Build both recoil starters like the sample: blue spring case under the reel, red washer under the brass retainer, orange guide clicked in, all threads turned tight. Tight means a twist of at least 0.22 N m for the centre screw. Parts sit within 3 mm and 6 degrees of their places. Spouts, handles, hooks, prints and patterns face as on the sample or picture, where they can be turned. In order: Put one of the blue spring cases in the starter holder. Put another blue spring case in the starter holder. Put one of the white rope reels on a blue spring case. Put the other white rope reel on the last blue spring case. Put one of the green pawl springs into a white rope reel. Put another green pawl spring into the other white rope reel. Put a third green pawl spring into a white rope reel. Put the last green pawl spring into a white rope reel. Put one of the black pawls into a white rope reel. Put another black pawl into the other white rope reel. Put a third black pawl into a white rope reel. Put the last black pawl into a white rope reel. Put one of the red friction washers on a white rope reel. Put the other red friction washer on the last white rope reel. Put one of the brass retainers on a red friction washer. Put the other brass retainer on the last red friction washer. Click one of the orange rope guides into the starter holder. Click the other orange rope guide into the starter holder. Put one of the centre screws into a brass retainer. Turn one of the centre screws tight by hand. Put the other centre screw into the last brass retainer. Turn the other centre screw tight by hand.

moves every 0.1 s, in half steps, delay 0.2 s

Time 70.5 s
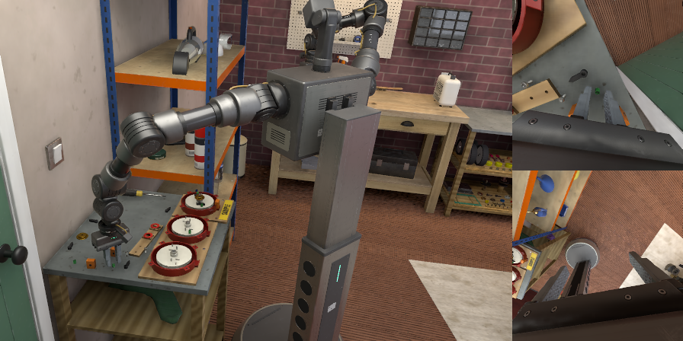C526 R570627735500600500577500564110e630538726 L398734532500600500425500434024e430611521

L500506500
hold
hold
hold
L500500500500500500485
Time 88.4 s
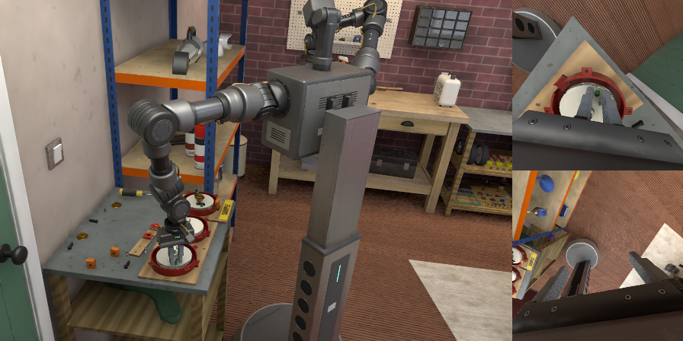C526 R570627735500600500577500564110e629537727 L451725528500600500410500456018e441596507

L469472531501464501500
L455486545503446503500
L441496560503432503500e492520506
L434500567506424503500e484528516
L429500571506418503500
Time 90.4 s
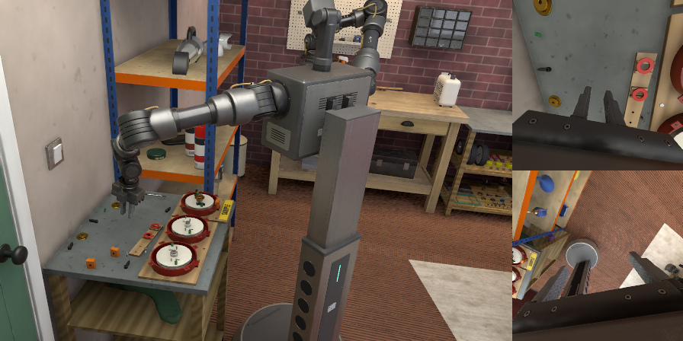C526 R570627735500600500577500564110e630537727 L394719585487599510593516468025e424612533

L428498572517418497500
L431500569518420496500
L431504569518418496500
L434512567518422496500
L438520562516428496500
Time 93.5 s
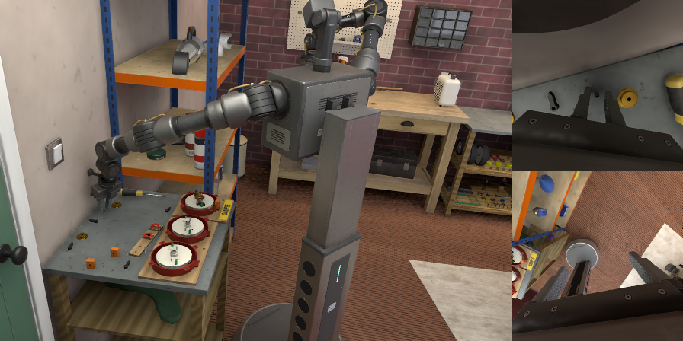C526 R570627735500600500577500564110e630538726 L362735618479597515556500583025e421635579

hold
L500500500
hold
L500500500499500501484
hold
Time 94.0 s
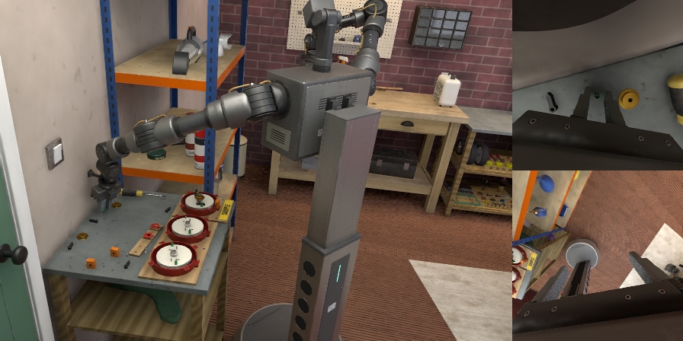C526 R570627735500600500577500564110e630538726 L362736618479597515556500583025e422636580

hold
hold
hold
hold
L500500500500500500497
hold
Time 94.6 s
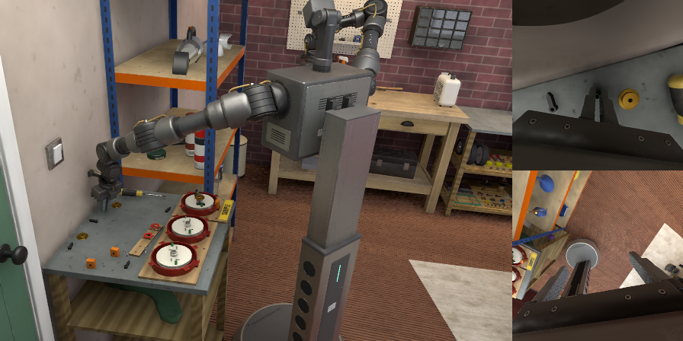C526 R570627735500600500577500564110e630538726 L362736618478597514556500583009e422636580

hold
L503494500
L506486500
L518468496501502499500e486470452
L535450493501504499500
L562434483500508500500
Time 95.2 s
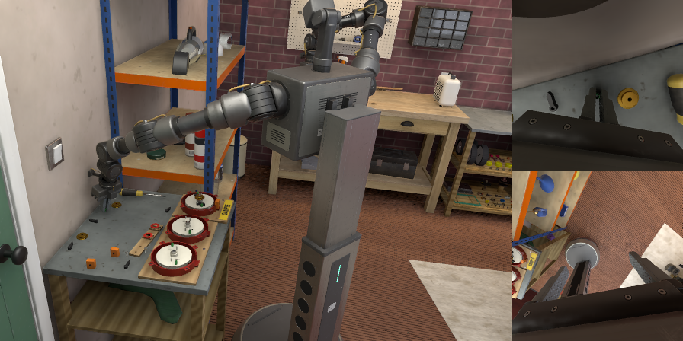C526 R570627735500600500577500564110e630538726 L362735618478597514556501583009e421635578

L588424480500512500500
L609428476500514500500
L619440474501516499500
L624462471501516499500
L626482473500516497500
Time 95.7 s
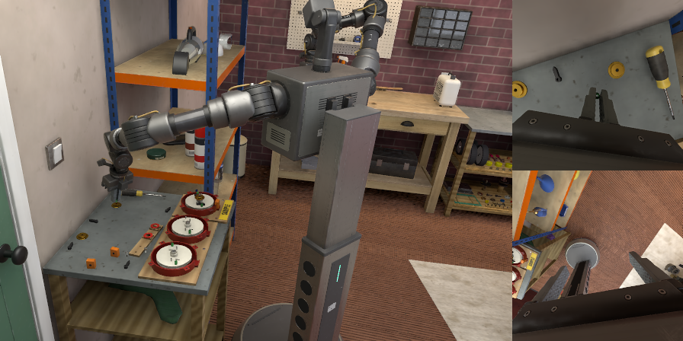C526 R570627735500600500577500564110e630538726 L378720614479596516561501579009e419624556

L624494474499516499500
L623500473499518499500e511486460
L624502471501518499500
L626502473501518499500
L626502473500516497500
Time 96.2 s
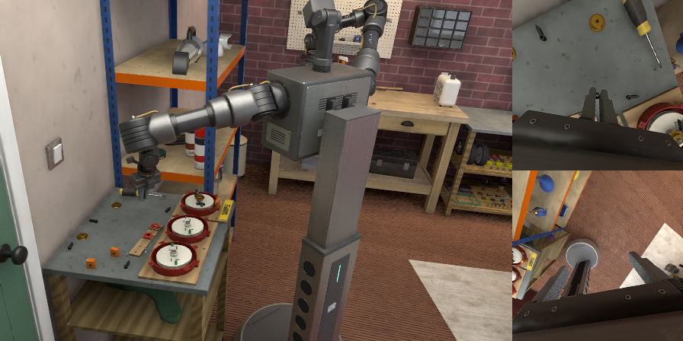C526 R570627735500600500577500564110e630538726 L407715608481597518571501570009e422619540

L620500476499516499500
L609502476500514500500
L595504479500512500500
L574510483500510500500
L552512490500508497500
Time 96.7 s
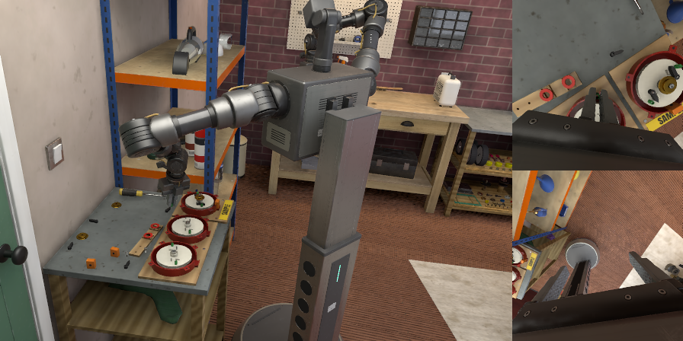C526 R570627735500600500577500564110e630538726 L436715601484596521580500560009e425619534

L528512494
L513508499
hold
L501502499
hold
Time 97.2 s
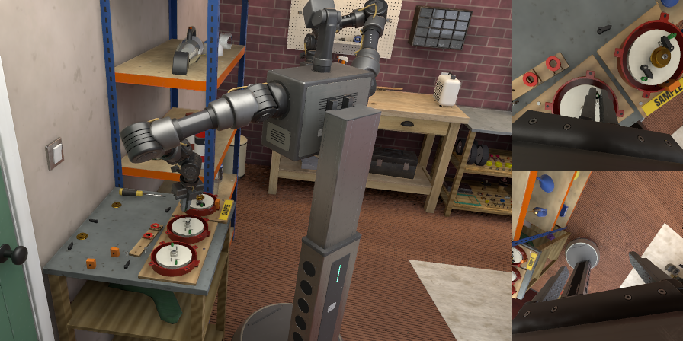C526 R570627735500600500577500564110e630538726 L447717599486597522583500556009e426622534

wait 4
L501502501
L501508501
L501516501
L500522500
L500522500
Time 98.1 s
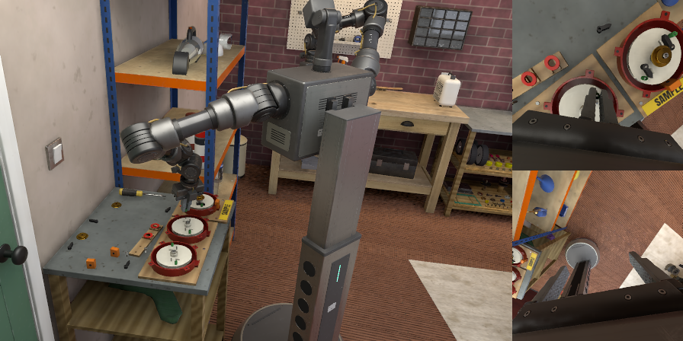C526 R570627735500600500577500564110e630538726 L447718599486597521583500556009e426623534

L500522500
L500518500
L500514500
hold
hold
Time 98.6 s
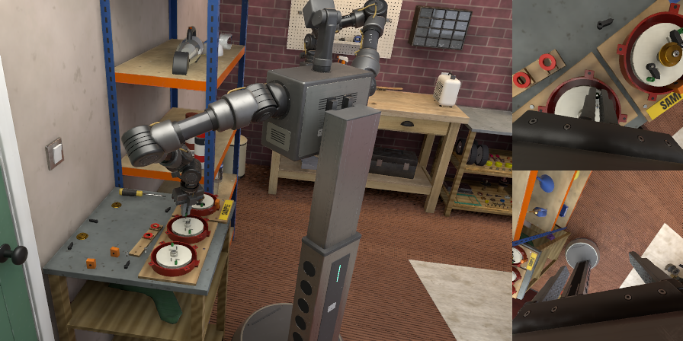C526 R570627735500600500577500564110e630538726 L447723599486597521583500556009e426626535

L500500500
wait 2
L500502500
L500506500
L500508500
L501508501
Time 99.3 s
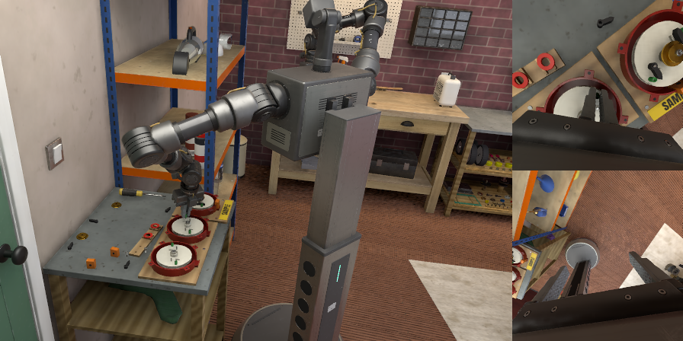C526 R570627735500600500577500564110e630538726 L447724599486597521583500556009e427626535

hold
hold
hold
L500500500500500500509
hold
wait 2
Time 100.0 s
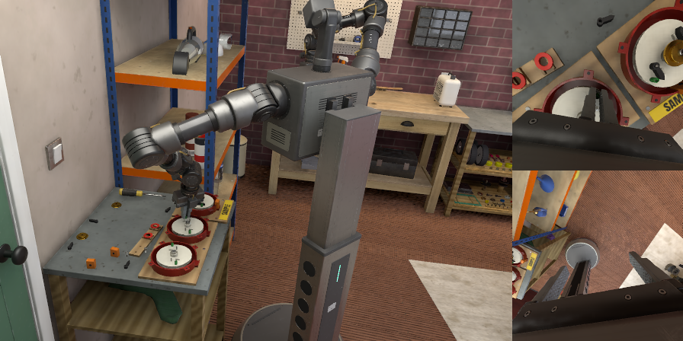C526 R570627735500600500577500564110e630538726 L447725599486597521583500556009e427627535

L501496499
L501490499
L499478501499504501500
L496468504499508501500
L492468509496520504534
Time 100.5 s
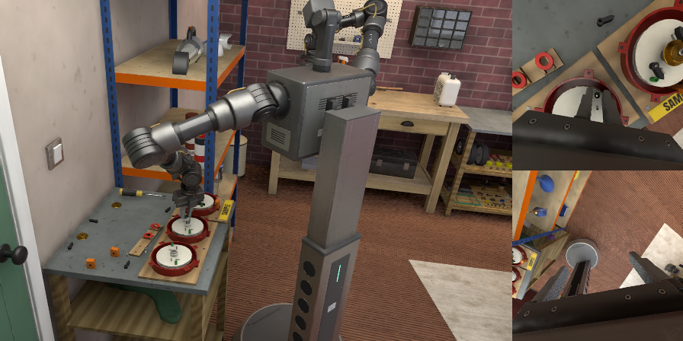C526 R570627735500600500577500564110e630538726 L448725599486597521583500556018e427627535

L490478513492536506500e487488521
L483490520487554507500
L479498527486566509500
L476502530484574510500
L476500530484580510500
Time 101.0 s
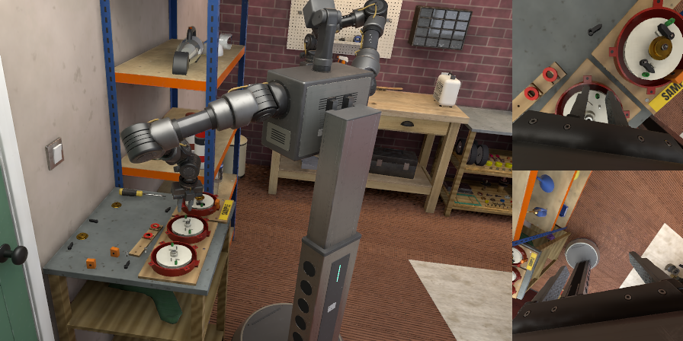C526 R570627735500600500577500564110e630538726 L446719601487597520593505536038e424624538

L475498531483582509500
L475500531483582509500
L475500531484580507500
L476500530487580507500e489498542
L476500530487580504500e487494541
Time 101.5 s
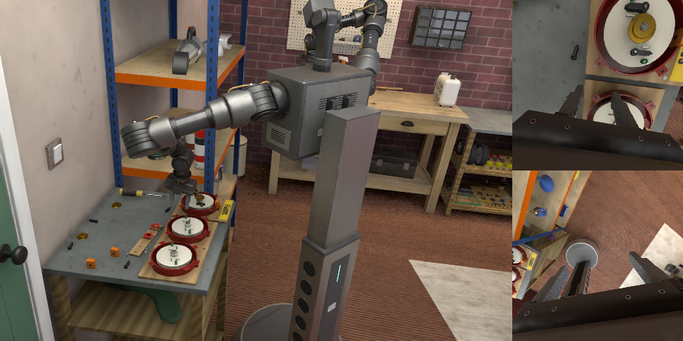C526 R570627735500600500577500564110e630538726 L440719609491599514595513471052e422625547

L476500530487582504500
L475500531489582503500
L475500531489584503500
L475502531490584501500
L476506530490582501500
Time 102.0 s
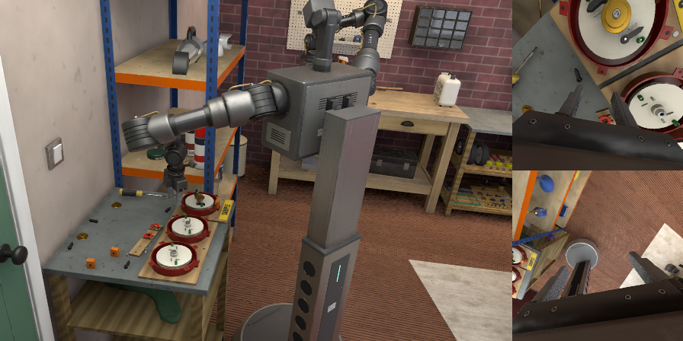C526 R570627735500600500577500564110e630538726 L434719616495600508556510418052e419625557

L476512530492580500500
L477522528493574499500
L479530524493566499500e499506544
L484532518496554499500
L489528514496540499500
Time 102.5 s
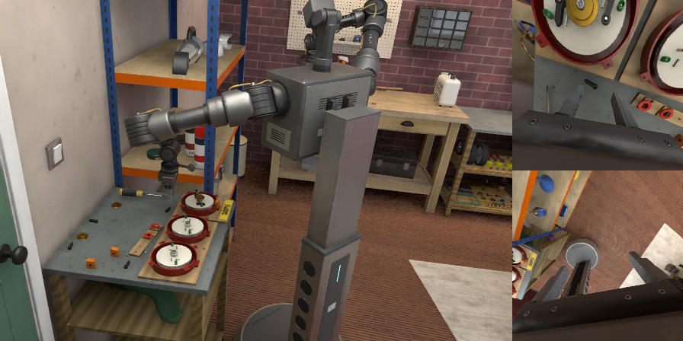C526 R570627735500600500577500564110e630538726 L428722623499600503493503400052e418626568

L492520509497524500500
L497512506500514500500
L499506501
hold
hold
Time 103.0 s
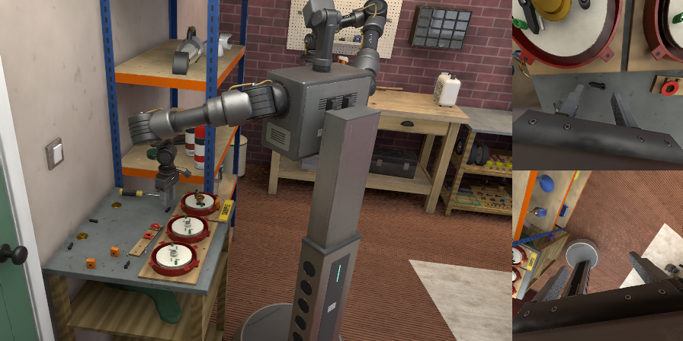C526 R570627735500600500577500564110e630538726 L425728626500600500463500407052e418628574

hold
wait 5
L500504500
L503508500
L503516500
L503524500
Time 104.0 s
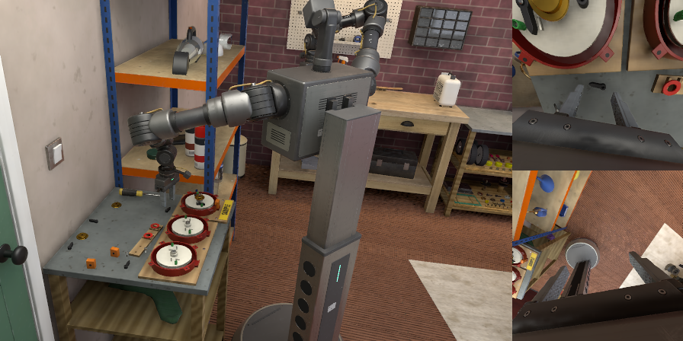C526 R570627735500600500577500564110e630538726 L425728626500600500462500407052e418628574

L500528500
L500528500500502500500
L500524500
L500520500
L500514500
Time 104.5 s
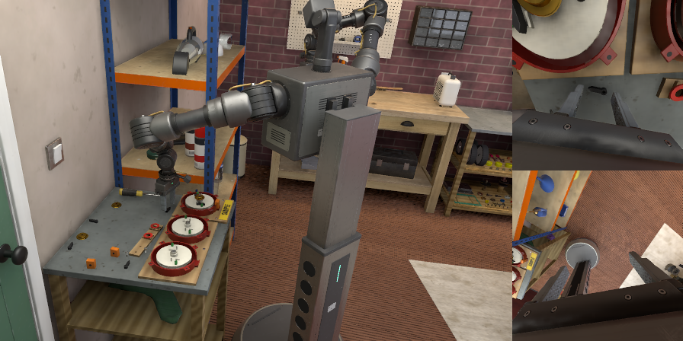C526 R570627735500600500577500564110e630538726 L425733627500600500462500408052e420631575

L500510500
L500506500
hold
hold
L500500500500500500482
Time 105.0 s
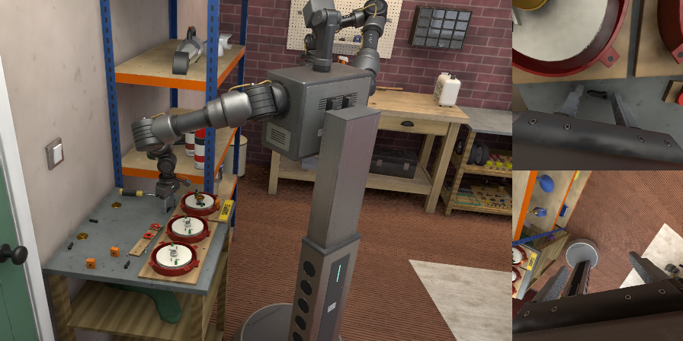C526 R570627735500600500577500564110e630538726 L425737627500600500461500408052e420633576

hold
hold
hold
hold
hold
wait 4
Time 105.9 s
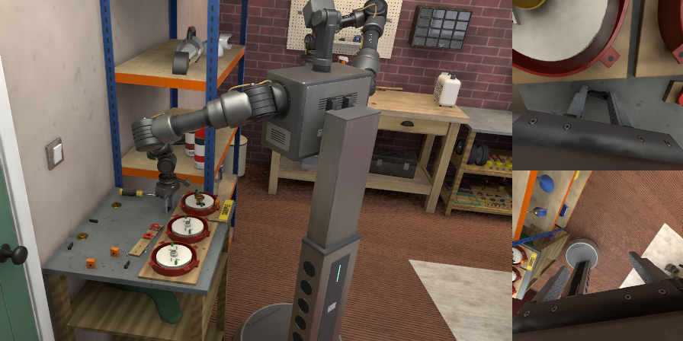C526 R570627735500600500577500564110e630538726 L425737627500600500461500408036e420633576

L501494499500500500497
L501486499500498500500
L506468494500490500497
L508450489500480500497
L517432477500462500497
L524424467500446500497
L531428458499432499497
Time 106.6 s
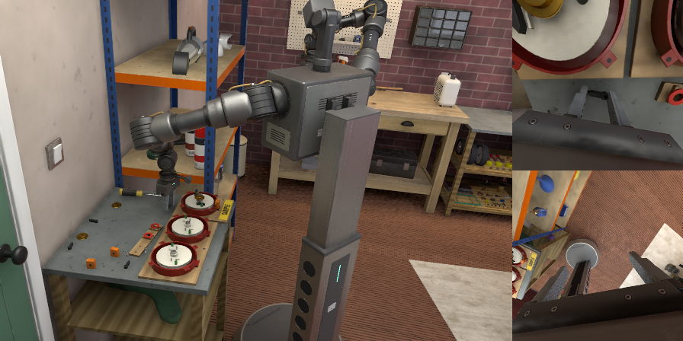C526 R570627735500600500577500564110e630538726 L426732626500600500467500406036e419630574

L534438452499422499500e494468455
L537462449499418499500e499478456
L538482448499416499500
L540496449499416499500
L540498449500414500500
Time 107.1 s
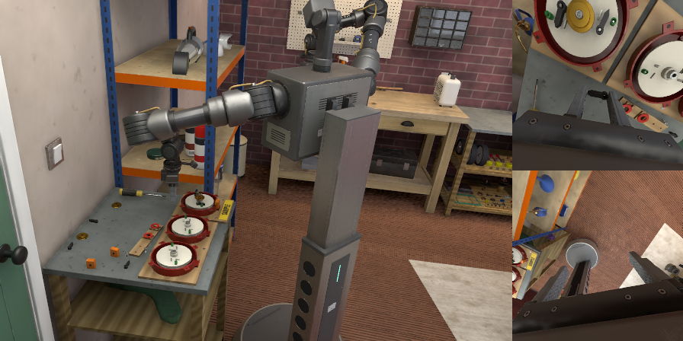C526 R570627735500600500577500564110e630538726 L433716616500600500521500402036e418623562

L538500450500416500500
L540500449500416500500
L538500450500418500500
L534500455500424500500
L528502460499434499500
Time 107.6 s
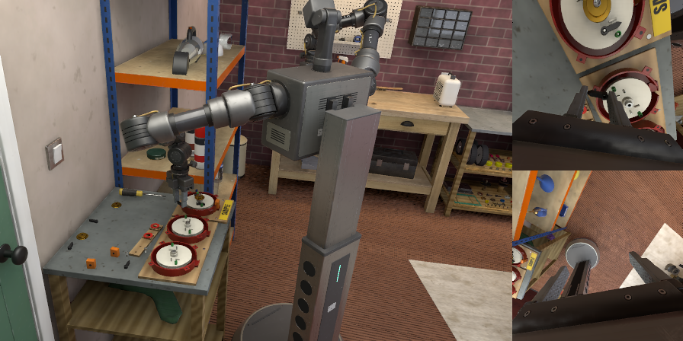C526 R570627735500600500577500564110e630538726 L443716604500600500579500438036e420623553

L523506469499448499500
L516510479500464500497
L510514487500478500500
L506512492500488500500
hold
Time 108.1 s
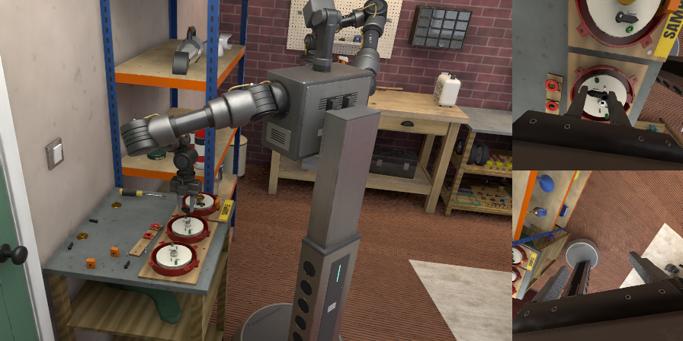C526 R570627735500600500577500564110e630538726 L449717595500600500599500484036e421624546

hold
hold
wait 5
L501502501e496496504
L501508501
L501514501
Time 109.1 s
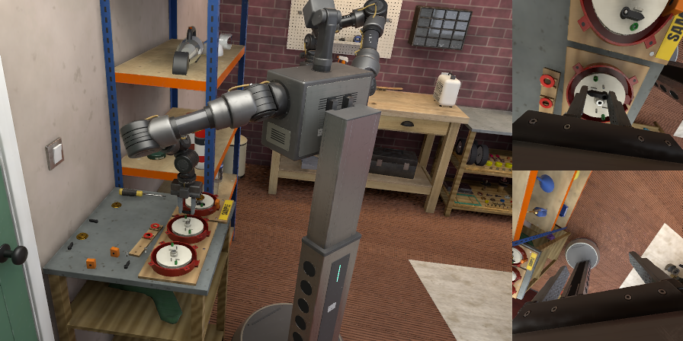C526 R570627735500600500577500564110e630538726 L450718594500600500599500489036e422624545

L500522500
L500524500
L500522500
L500518500
L500514500
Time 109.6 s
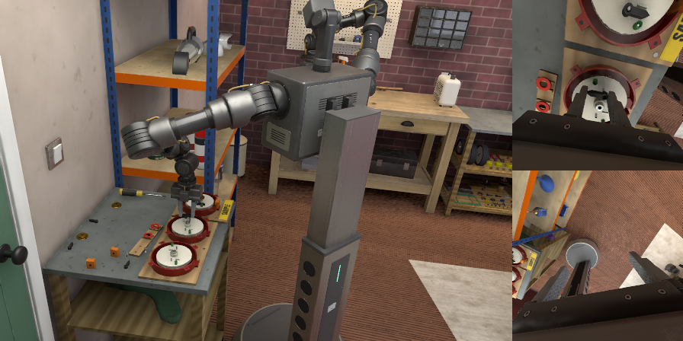C526 R570627735500600500577500564110e630538726 L450722594500600500599500489036e422626547

hold
L500502500
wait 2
L500504500
L500508500
L500510500
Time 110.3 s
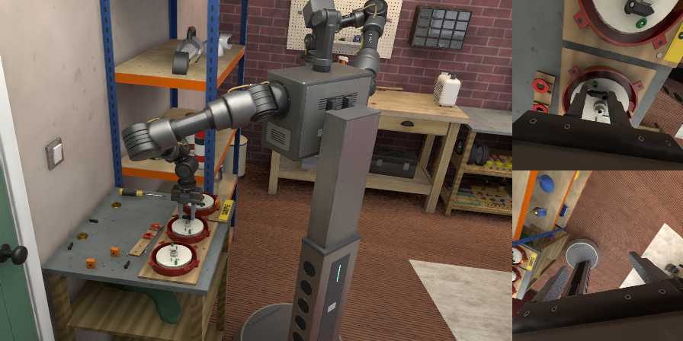C526 R570627735500600500577500564110e630538726 L450725594500600500599500489036e422627547

L500510500
hold
hold
hold
L500500500500500500510
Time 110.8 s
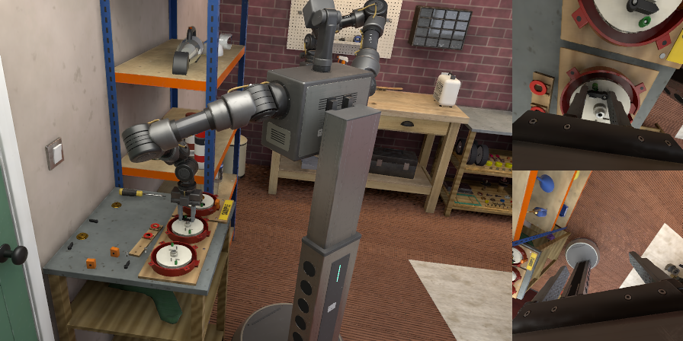C526 R570627735500600500577500564110e630538726 L450727594500600500599500489036e423628547

L500500500500500500506
hold
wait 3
L500498500
L500492500
L497484500
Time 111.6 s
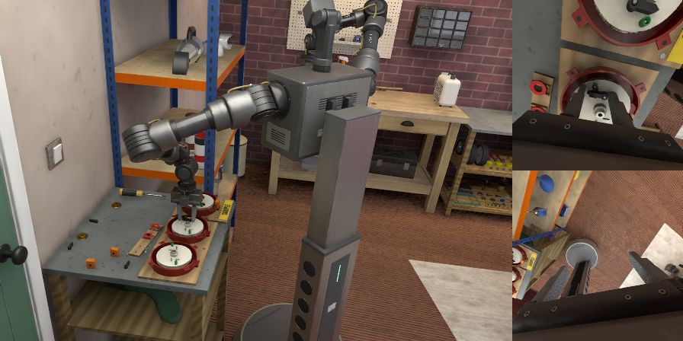C526 R570627735500600500577500564110e630538726 L450727594500600500599500489042e423628547

L489472500500494500500
L472464500501486501486
L442468502500472503500
L415480503501458504500
L393492503501448504500
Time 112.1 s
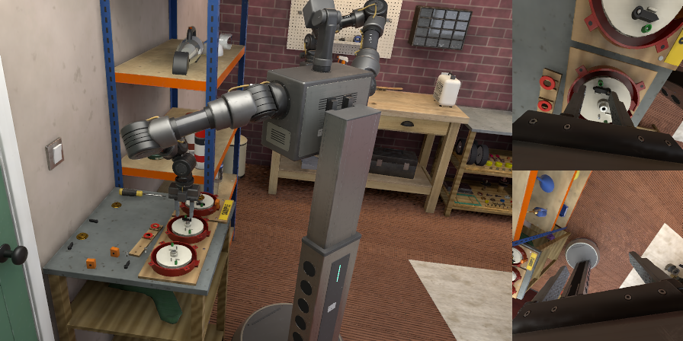C526 R570627735500600500577500564110e630538726 L446721594499600500600501495040e422625545

L378498503503442506500
L376500503503440506500
L376500503503438506500
L374498502506438506500
L376498503506440506500e493496518
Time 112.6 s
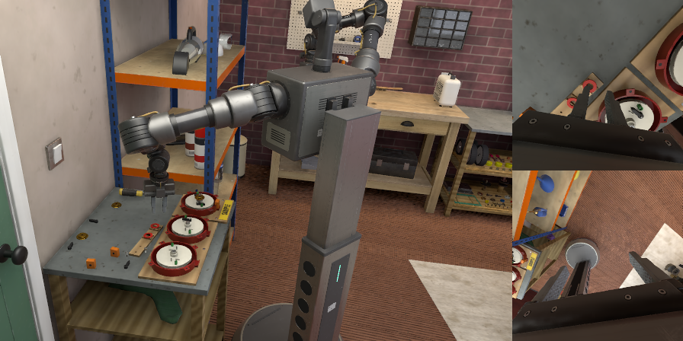C526 R570627735500600500577500564110e630538726 L420720595496600501592504539028e422620542

L376500503506440506500e492498525
L374502504506438506500
L373506503506438506500
L376510503506440506500
L384520503506444506500
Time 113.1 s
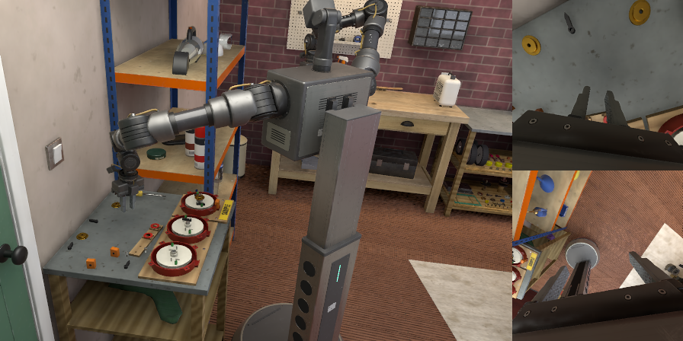C526 R570627735500600500577500564110e630538726 L390720596491600502561504579028e420620547

L393526503506448506500
L412530503506458506500
L432528503504468504500
L459522501503480503500
L477514500500490503500
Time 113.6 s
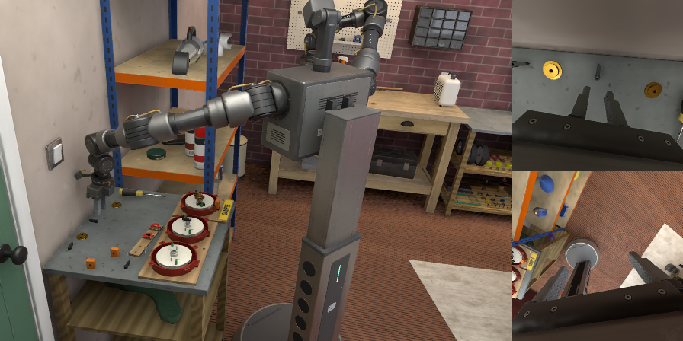C526 R570627735500600500577500564110e630538726 L364725596488599502523500597028e418626564

L490506499500496503500
hold
hold
hold
hold
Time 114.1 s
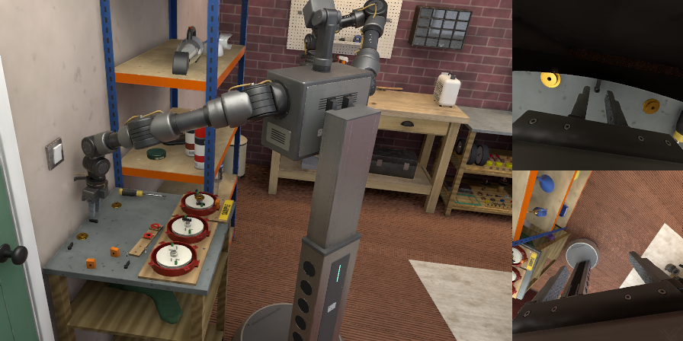C526 R570627735500600500577500564110e630538726 L360727597486599503516500599028e419630573

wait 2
L503504500
L503508500
L501516501
L500524503
L500530503499500499500
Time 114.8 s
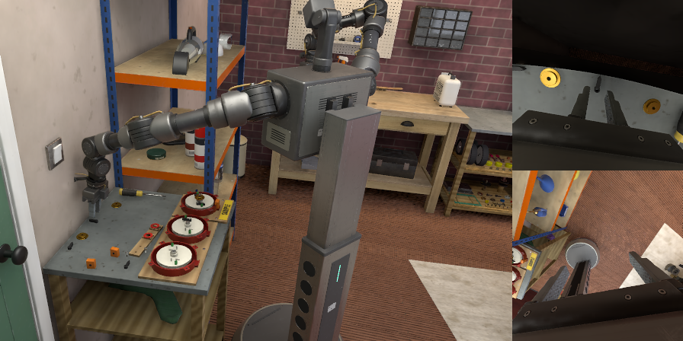C526 R570627735500600500577500564110e630538726 L360728597486599503516500599028e419630573

L501528501
L500524500
L500520500
L500514500
L500510500e506508511
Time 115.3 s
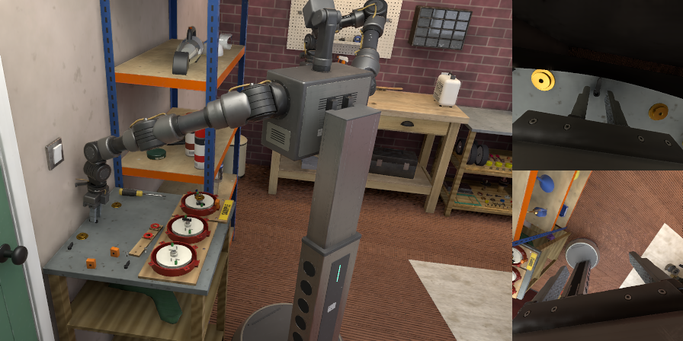C526 R570627735500600500577500564110e630538726 L360734597487599502516500599028e422635581

Le501502501
hold
L500500500
hold
L500500500500500500482
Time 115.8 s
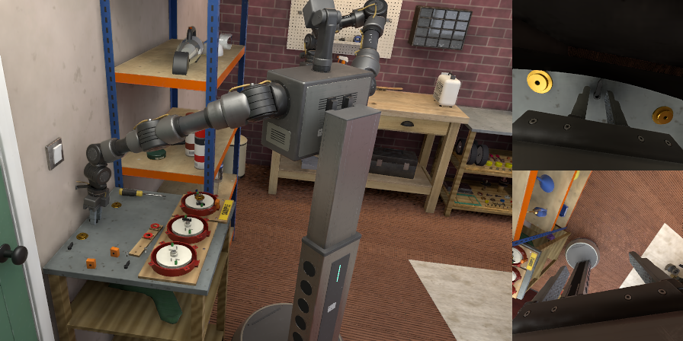C526 R570627735500600500577500564110e630538726 L360736597487599502516500599028e423637585

L500500500
hold
hold
L500500500500500500497
hold
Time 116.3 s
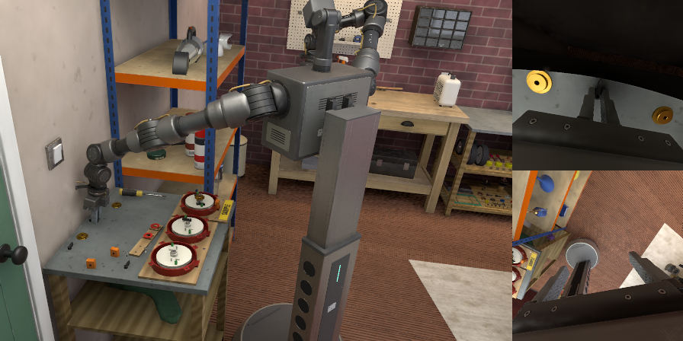C526 R570627735500600500577500564110e630538726 L360737597487599502516500599012e423637586

hold
L501496499
L506490497
L516476490
L524460487e484472388
L538446476e493470368
L555436467e507478363
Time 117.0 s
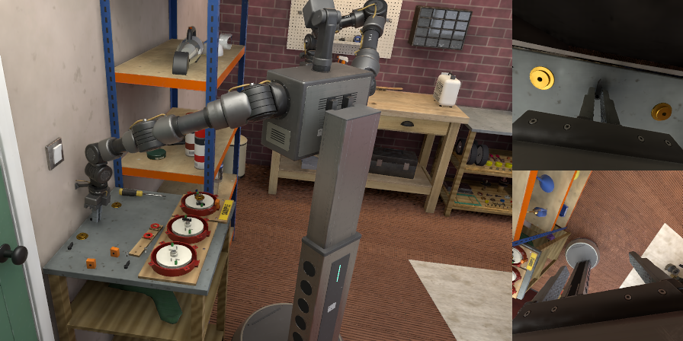C526 R570627736500600500577500564110e630538726 L362734596487599502516500599012e421635578

L572432459500498500500e517470359
L588432452
L602444443501498499500
L613462438
L614480436500498497500
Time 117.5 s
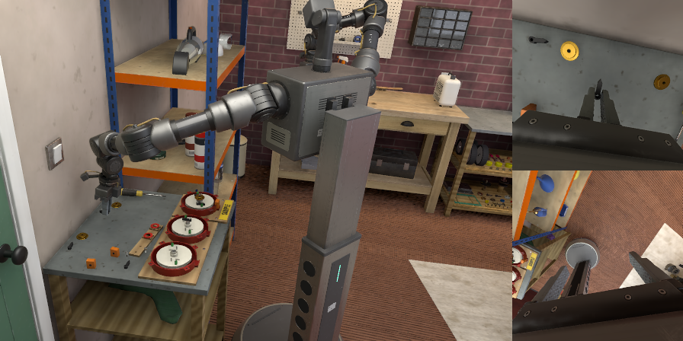C526 R570627735500600500577500564110e630538726 L377719588485599502515501599012e422628547

L616494438500498497500
L614502439
L613504438500498497500
L613504438500496497500
L613502438
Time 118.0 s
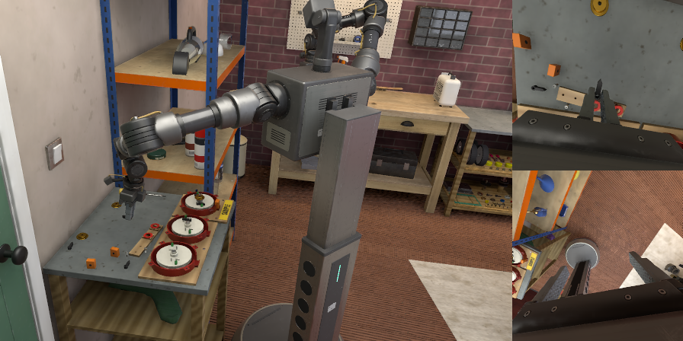C526 R570627735500600500577500564110e630538726 L403715573485599501514501599012e429614524

L613502438501498499500
L612500439501498499500
L607500440
L597500445
L583504453500498500500
